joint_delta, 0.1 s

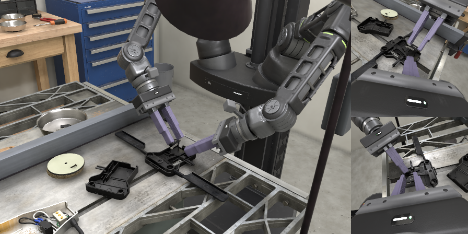R joints -22 57 -10 73 43 50 80, 603 148 52, 2 70 -71, 100 -2 0, 27. L joints 44 39 24 100 35 41 61, 588 197 25, 38 -73 -57, -89 -46 0, 0. Torso joints 554. Camera 1210 740 567, -63 -61 -47, -70 71 2

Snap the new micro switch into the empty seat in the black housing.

R500501500500500500499473 L498502499501499496500500
